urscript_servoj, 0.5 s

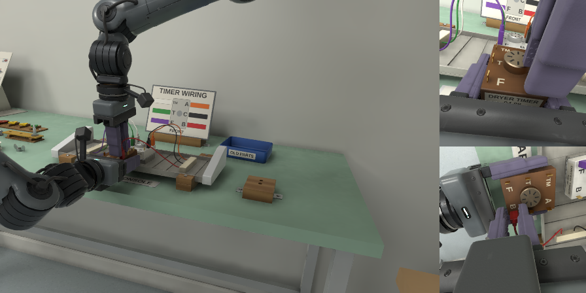R joints 69 9 -109 92 -68 -27 95, 373 -11 74, 10 -2 -100, 97 -22 10, 18. L joints 11 6 -91 53 71 -3 -136, 421 -4 30, 97 -22 -7, -22 -97 0, 62. Torso joints 622. Base. Camera -301 -258 309, 95 1 -30, 3 -100 7
servoj([1.2118, 0.1631, -1.9051, 1.6102, -1.1948, -0.4673, 1.6624]) # right
rq_move(206) # right
servoj([0.1974, 0.1012, -1.5935, 0.9279, 1.2414, -0.0536, -2.3735]) # left
rq_move(87) # left
set_torso([0.622])
set_base([0.000, 0.000, 0.0000])

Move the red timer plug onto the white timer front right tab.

servoj([1.2226, 0.1668, -1.8953, 1.6313, -1.2141, -0.4637, 1.6808]) # right
rq_move(255) # right
servoj([0.1977, 0.1018, -1.5937, 0.9288, 1.2414, -0.0538, -2.3736]) # left
rq_move(114) # left
